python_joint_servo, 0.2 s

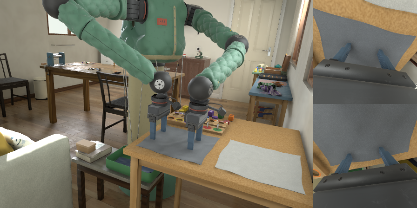R joints 87 53 -121 103 -102 57 21, 705 -343 777, 1 1 -100, 55 -83 0, 81. L joints 71 -5 -97 56 77 -74 -83, 835 -257 778, 0 0 -100, 55 -83 0, 80. Torso joints 758. Base. Camera 1459 -775 1151, -84 46 -28, 47 88 5
right.servo_j([1.510, 0.928, -2.115, 1.803, -1.781, 0.996, 0.367])
right.gripper.move(0.081)
left.servo_j([1.246, -0.084, -1.700, 0.971, 1.344, -1.300, -1.450])
left.gripper.move(0.080)
torso.move(0.758)
base.move(0.000, 0.000, 0.000)

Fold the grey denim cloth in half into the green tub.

right.servo_j([1.501, 0.924, -2.115, 1.796, -1.786, 0.989, 0.367])
left.servo_j([1.240, -0.087, -1.703, 0.962, 1.341, -1.294, -1.453])
